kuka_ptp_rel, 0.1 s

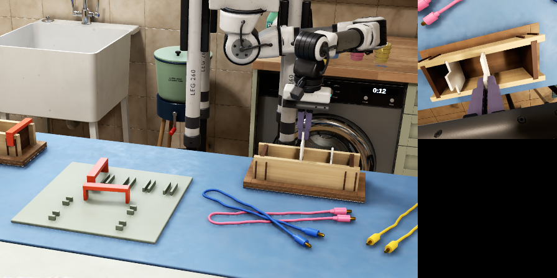R joints -93 97 79 128 78 94 -29, 566 175 141, 0 0 -100, -13 -99 0, 4. Torso joints 660. Base. Camera 1984 64 721, -92 -8 -39, -10 99 2

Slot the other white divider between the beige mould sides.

PTP_REL {A1 0.00, A2 -0.16, A3 0.34, A4 0.08, A5 0.33, A6 -0.18, A7 -0.01}
GRIP(0.0)
